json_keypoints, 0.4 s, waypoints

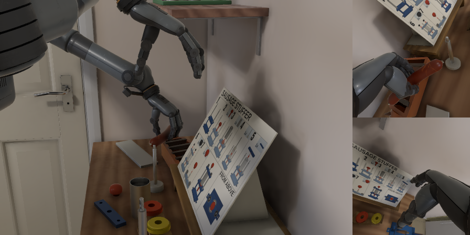R 505 14 440, 0 0 -100, 100 0 0, 96, tips 17 -13 122, 29 106 123, 6 107 125, -18 107 121. L 452 467 131, -2 0 -100, -94 35 1, 28, tips 17 -24 123, 25 -68 124, 6 -67 124, -14 -65 121. Base. Camera 574 -752 588, -7 95 -31, 100 7 -1
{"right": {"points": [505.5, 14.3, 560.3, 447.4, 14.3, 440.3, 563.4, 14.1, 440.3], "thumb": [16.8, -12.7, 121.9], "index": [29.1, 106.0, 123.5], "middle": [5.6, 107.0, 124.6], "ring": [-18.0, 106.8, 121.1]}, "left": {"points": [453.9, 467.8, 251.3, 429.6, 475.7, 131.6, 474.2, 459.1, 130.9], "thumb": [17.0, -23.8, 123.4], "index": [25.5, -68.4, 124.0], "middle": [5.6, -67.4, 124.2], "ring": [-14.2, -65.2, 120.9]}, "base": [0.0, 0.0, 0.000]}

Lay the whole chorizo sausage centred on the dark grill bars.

{"right": {"points": [505.1, 14.1, 560.1, 447.3, 14.2, 440.0, 563.3, 14.1, 440.1]}, "left": {"points": [482.4, 479.5, 251.1, 465.0, 478.5, 131.3, 497.6, 480.7, 131.0], "thumb": [16.4, -34.0, 121.4], "index": [25.5, -63.3, 122.8], "middle": [5.6, -62.7, 122.5], "ring": [-14.5, -63.6, 120.9]}}
